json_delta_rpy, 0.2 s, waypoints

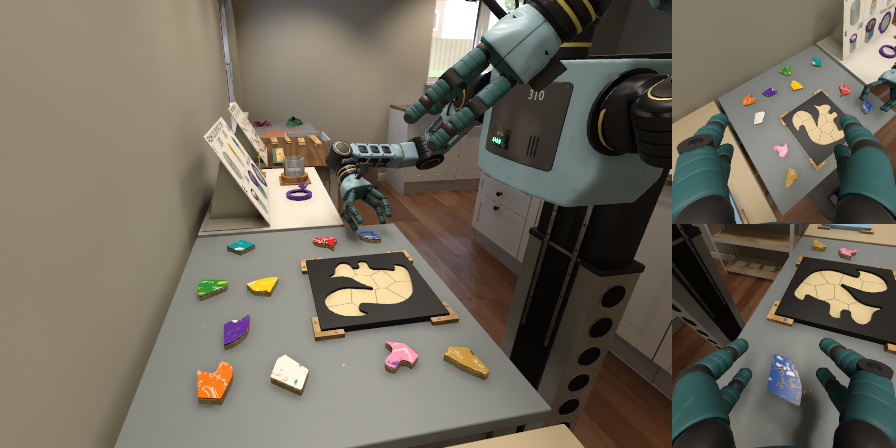R 333 -218 60, -26 75 -61, 94 33 0, 73, tips 19 -45 131, 19 45 131, -19 45 131, -19 -45 131. L 381 195 368, 57 -37 -73, -58 -82 -3, 112, tips 19 66 131, 19 -66 131, -19 -66 131, -19 66 131. Base. Camera 579 593 422, -17 -90 -41, -98 18 1

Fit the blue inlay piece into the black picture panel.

{"right": {"position": {"x": -1.0, "y": -0.7, "z": -14.5}, "rotation": {"roll": 0.0, "pitch": 0.0, "yaw": 0.5}, "grip": 0.44, "thumb": {"thumb_x": 0.0, "thumb_y": 13.6, "thumb_z": 0.0}, "index": {"index_x": 0.0, "index_y": -12.4, "index_z": 0.0}, "middle": {"middle_x": 0.0, "middle_y": -12.4, "middle_z": 0.0}, "ring": {"ring_x": 0.0, "ring_y": 12.4, "ring_z": 0.0}}, "left": {"position": {"x": -0.1, "y": 0.0, "z": 0.1}}, "base": {"forward": -0.2, "left": -0.2, "turn_left": 0.0}}
